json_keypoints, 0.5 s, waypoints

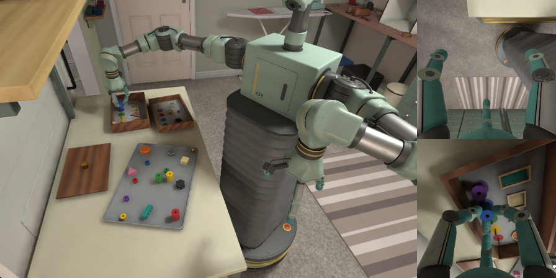R 377 -689 56, 0 0 -100, -26 96 0, 22, tips 0 -18 147, 17 10 146, -17 9 147. L 363 268 240, 0 0 -100, 0 -100 0, 142, tips 0 82 147, 71 -41 147, -71 -41 147. Base. Camera 802 388 764, -53 -53 -66, -72 69 3
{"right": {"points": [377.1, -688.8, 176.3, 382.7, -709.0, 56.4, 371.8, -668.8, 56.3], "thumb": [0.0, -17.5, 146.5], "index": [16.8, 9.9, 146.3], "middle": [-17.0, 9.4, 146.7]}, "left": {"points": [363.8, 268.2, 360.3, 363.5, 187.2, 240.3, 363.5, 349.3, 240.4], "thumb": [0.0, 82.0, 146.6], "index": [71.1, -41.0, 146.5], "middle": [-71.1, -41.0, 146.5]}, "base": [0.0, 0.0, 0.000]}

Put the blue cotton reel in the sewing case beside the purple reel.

{"right": {"points": [376.8, -688.8, 168.3, 380.4, -701.7, 48.3, 373.5, -676.2, 48.3], "thumb": [0.0, -12.0, 144.5], "index": [9.4, 5.9, 142.8], "middle": [-8.4, 4.9, 143.1]}, "left": {"points": [363.5, 268.3, 360.5, 363.4, 187.1, 240.5, 363.4, 349.2, 240.4]}, "base": [-0.1, 0.0, 0.000]}
